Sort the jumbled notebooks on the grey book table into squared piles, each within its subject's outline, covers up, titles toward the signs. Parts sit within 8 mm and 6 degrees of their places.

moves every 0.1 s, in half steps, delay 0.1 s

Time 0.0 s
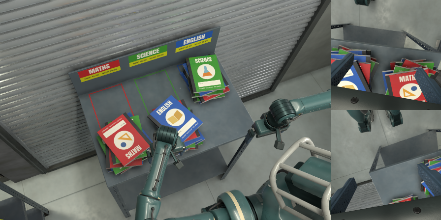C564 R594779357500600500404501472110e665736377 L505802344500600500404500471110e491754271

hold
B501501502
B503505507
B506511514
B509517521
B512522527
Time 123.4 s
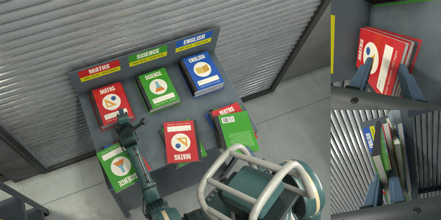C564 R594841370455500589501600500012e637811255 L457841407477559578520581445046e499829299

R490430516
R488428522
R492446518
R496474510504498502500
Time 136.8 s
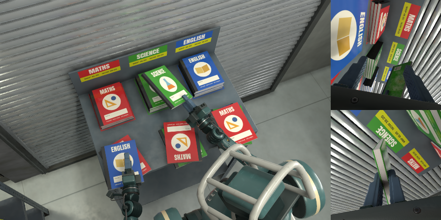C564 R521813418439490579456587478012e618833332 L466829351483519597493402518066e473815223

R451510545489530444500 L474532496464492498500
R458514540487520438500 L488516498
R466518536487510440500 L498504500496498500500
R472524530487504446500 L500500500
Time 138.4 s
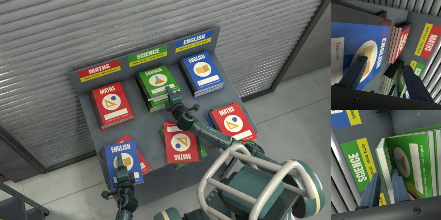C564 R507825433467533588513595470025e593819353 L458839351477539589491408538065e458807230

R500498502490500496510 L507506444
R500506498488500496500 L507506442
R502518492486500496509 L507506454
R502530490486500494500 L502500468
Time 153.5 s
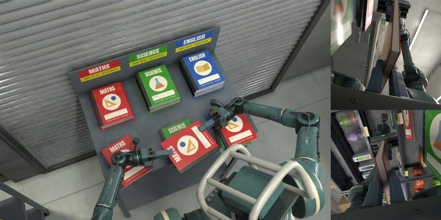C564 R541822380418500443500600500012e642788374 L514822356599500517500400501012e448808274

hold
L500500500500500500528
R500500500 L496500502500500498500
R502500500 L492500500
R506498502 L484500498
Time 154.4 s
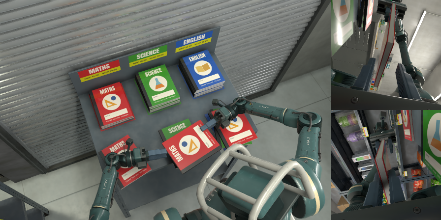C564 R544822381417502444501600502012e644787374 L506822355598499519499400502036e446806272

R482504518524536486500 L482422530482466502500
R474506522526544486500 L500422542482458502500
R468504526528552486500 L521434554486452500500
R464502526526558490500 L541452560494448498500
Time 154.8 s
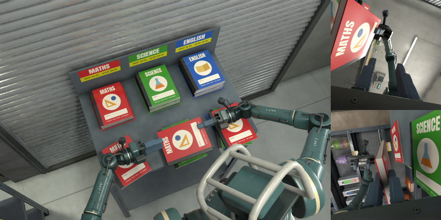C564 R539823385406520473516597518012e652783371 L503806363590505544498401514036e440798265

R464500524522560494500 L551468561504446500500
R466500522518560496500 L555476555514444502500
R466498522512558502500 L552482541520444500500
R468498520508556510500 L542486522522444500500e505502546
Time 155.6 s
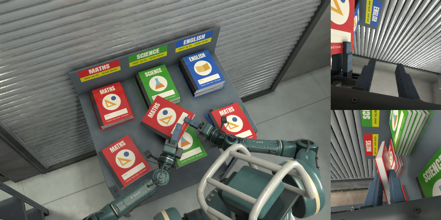C564 R526822394420513559524596511012e646812355 L519798374528494596492400496036e443800276

R496494504492548538500 L474544466490450494500
R500494500494538532500 L480558468490460496500
R500498500496522520500 L486568484494470502500
L492572502498478508500e536536500
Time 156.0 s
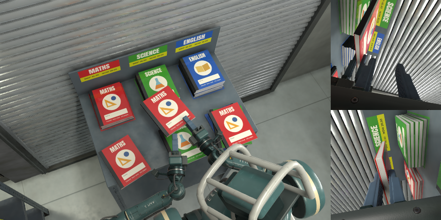C564 R525821395442500582502600501012e631830334 L515808367495501600490401500036e452812275

L498568516500484514500e532528512
L498554528500488516500e528520518
L495532544500494510500
L491510556
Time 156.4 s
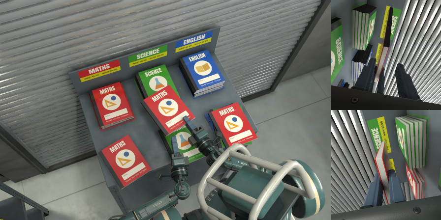C564 R525821395443500582501600500012e629832332 L514822372484500599500400500036e459818277

L489500558500500500500
L489500550500500500464
L494498536
L498500520
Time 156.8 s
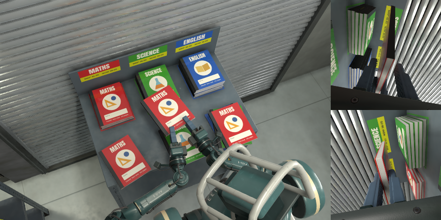C564 R525821395443500582501600500012e629831332 L512822383483499599500400499028e461819283

L498500510
hold
R500498498
hold
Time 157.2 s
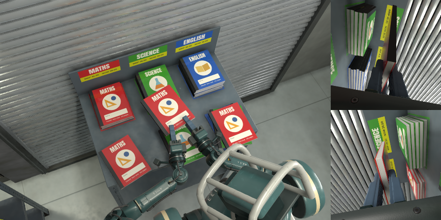C564 R525821395443500582501600501012e629832332 L512822385484500599500400500012e462818285

hold
R500498498500500500528 L500500502
R502500498 L500500502502500500500
R504500494 L498500504
R510502486 L498496504
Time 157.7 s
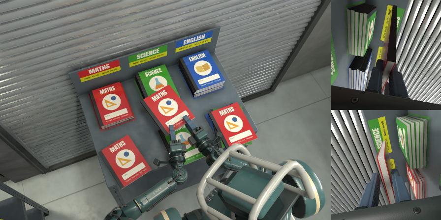C564 R525821395443500582501600501027e628832332 L512823386484500599500400500012e462818285

R518500472 L494496510
R530500462500500500526 L486496516
R556504469496498498500 L468496522498504502500e474476506
R580508481492496496500 L446496523494508504500
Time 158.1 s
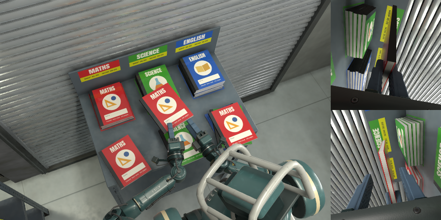C564 R531821389443500582501600500053e633832328 L509822388484500599500400500012e461818286

R602510493488498494500 L426496525490510506500
R614512501484500492500e616436505 L412496525486510506500
R620512511478506490500e612422513 L402494525484510504500
R622514517476512486500e600412513 L394492525484508500500
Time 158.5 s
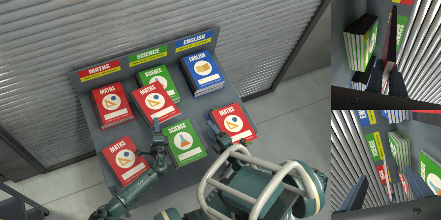C564 R553824388442512581506599490066e655822327 L493822394492510599504401510012e450807284

R618518521476518484500e582412513 L388492523484508496500
R610520525476522484500e566418515 L386494519484506494500
R592524531480522486500 L390496517486504490500
R570524531484520490500 L394498517488502486500
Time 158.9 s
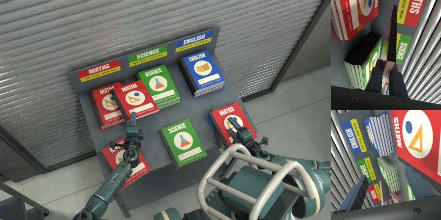C564 R577827392455532583515595471066e674804330 L469821399499524597501403524012e439792279

R540516520492514494500 L400500515492500484500
R514506506 L410504513494498484500
L422510513496498486500
L440512513498498490500
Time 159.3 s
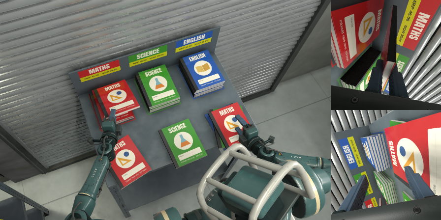C564 R584830396463538585516592465066e677798331 L448822402503530595490405530012e435783278

L468510508
hold
L502498500
hold
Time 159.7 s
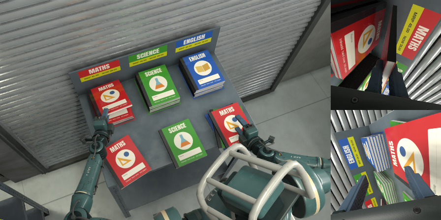C564 R584830396463538585516592465066e677798331 L442824403503531595486406531012e435783280

R498502502 L500502502
R492514514498500500500 L498516504
R486526526 L498530508500500498500
R490528520 L498528508500500498500
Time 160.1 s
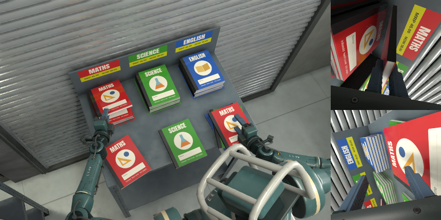C564 R583832398463539585516592464066e676800331 L441827404503531595486406532012e436784280

R498524504 L498518504500500500512
R506512488
R510506474 L500498500500500500513
R516506460 L504498502496500498500
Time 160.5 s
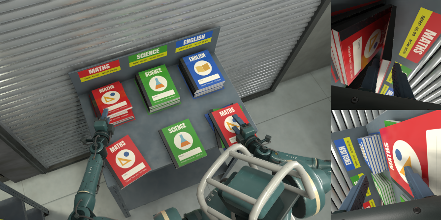C564 R583835398463538585516592465065e674803331 L441830405503532595486406532028e437787282

R523506452 L502500502490500496510
R520506456 L502510496486500494500
R514504466 L500522492486500494509
R510494478 L502532488486500494500
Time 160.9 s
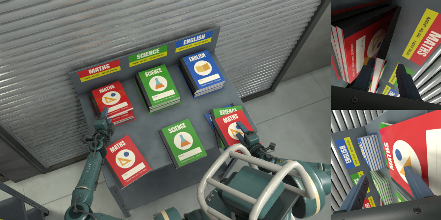C564 R586835389463538585515592465065e678799327 L442831404505539592483409539043e436781284

R514484482500500500492 L504532488486500494500
R538482460512502504500 L506526490486500494500
R565490431522502510478e540426476 L506516490486500494500
R577502415528500512500e536426478 L508506486486500494500
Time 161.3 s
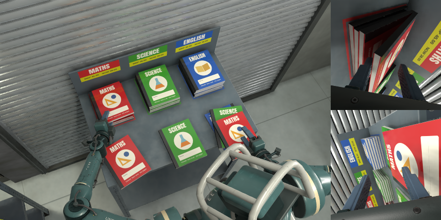C564 R593833382463533587513594470053e682793324 L442838402507548588479415548046e435776287

R573516417530498512482e520458474 L508502482488500494500
R557534435532500514500e507508454 L508502478492500496500
R536550456530500514500 L506500478
R512554484522500510500 L500500498
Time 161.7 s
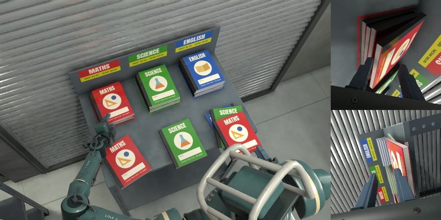C564 R606838367461510591504600491030e687784318 L444838398508553584476419554046e434769288

R496548508514500506500 L492502522
R486530530 L492502524
R482512542500500500470
R484500538
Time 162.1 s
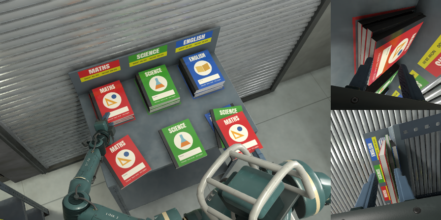C564 R605846369460500592500600500030e683795311 L443838401508553584476419554046e435768290

R490500522
R496502510
hold
R500490500
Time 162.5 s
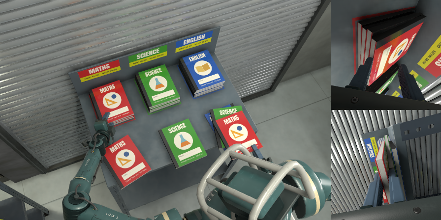C564 R603846374460500592500600500012e681798312 L443838401508553584476419554046e435768291

R500476500
R498454506
R494436514
R492428520
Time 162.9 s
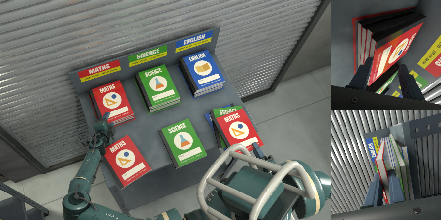C564 R603840375460502592501600499012e683794313 L443838400508553584476419554046e435768291

R490434522
R492458516
R496482506
R500496500
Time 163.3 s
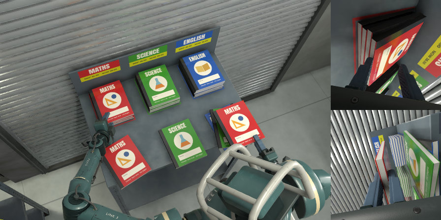C564 R601829378460501592501600499012e685787319 L443838400508553584476419554046e435768290

hold
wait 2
R500500500502500502500
R500500502
hold
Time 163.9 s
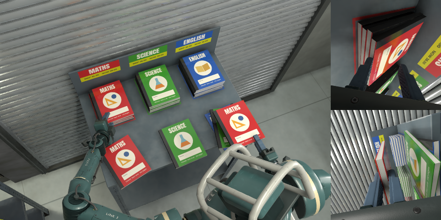C564 R601829378460501592500600499012e685787319 L443838400508553584476419554046e435768291

hold
hold
R476494504502498502500 L520498488506506498490
R448490511504498504500 L542496474514510498500
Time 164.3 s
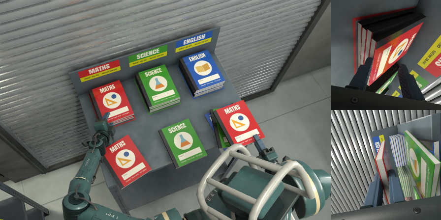C564 R601829379460501592500600499012e685787319 L443838400509553584476419553046e435768291

R422488515504498504500 L558492459518514502500
R406486519504496504500 L571486451522516506500
R394484523504492504500 L579482445524516510500
R386486527504492504500e420594509 L585480437526516516500
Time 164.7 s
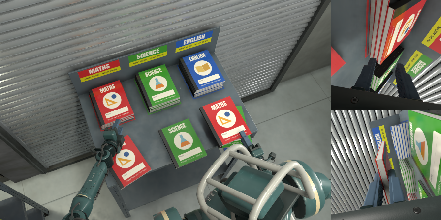C564 R583826382458498591498600502012e678803314 L457836391517541589483412544036e434780277

R376486527504490502500 L591476433526512520500
R370486527504490502500 L597476431526508522500e529558426
R370488529502488500500 L601474431528500522500e535558434
R374490527500488498500 L601472437530490518500e543564446
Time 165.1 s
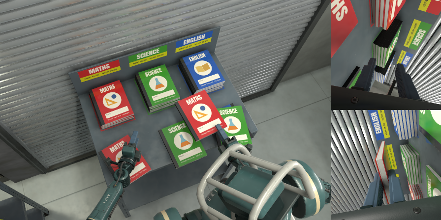C564 R557823389453495588497600504012e658822318 L477831376519527594501404527036e438793260

R380490525500488498500 L601472445528482512500e556578461
R390490521498490498500 L598474457526476504500e572590477
R410492517498490498500 L594478477522470498500e592602499
R432494511498492498500 L590482499518468494500e608604521
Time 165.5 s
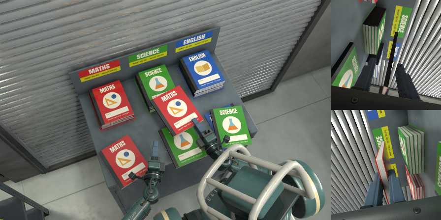C564 R532822394446498584499600502012e636831327 L498825366503509600505401508036e450809251

R460498506 L580488523512472492500
R486498502500498500500 L562494539506478494500
L533496550504486498500
L505498558
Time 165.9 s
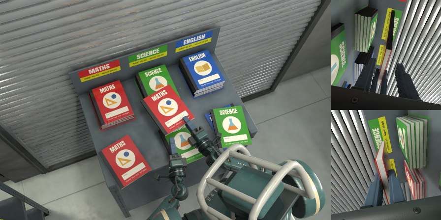C564 R525821395443499582501600501012e628832331 L513822371483501599500400501036e472828258

L489500558
L489500552500502498464
L494500536
L496500522
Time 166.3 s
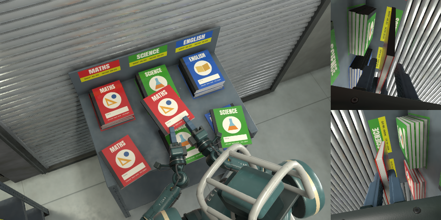C564 R525821395443499582501600501012e628832331 L512822383483500598500400500028e477830268

L498500512
hold
hold
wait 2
R502500498500500500528
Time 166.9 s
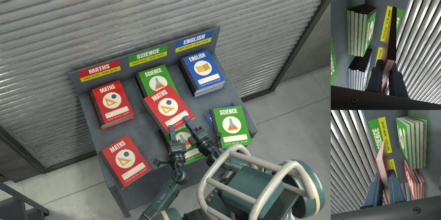C564 R525821395444499583500600501012e628832331 L511822385483500599500400500012e477830271

R502500496
R506500492 L498500502
R510500488 L498498506
R518500474 L494496510
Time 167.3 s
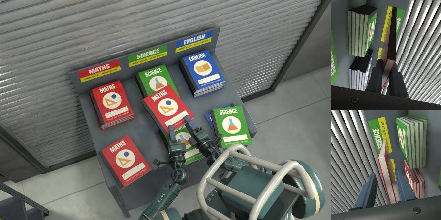C564 R526821394444499583501600501037e629832330 L511823385483501599500400501012e477830271

R530502464500500500526 L486494516500498500500
R554506469496500498500 L464488522492484496500
R576510483490502498500 L444482527484470492500
R598514497482506496500e588466493 L424476529474466488500e507492556
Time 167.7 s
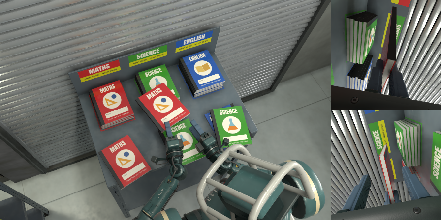C564 R535822388444502583501600499062e636831326 L505821389475507597497400506012e477830274

R608518507478510492500e590456499 L412472527466470486500
R614520515478516490500e588448501 L400470527460482484500
R614522521476520488500e580446505 L396472527460498482500
R610524527476522486500 L390476523468514482500
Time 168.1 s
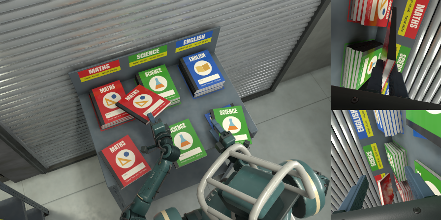C564 R558826390452518586506598483066e656822325 L486816396461537585483407532012e475826287

R604526529478524486500 L390480521476526484500
R586528531482522488500 L394490517490534486500
R568528531484520490500 L398498515502538486500e427448455
R540518520492514492500 L404514511516532488500e447464447
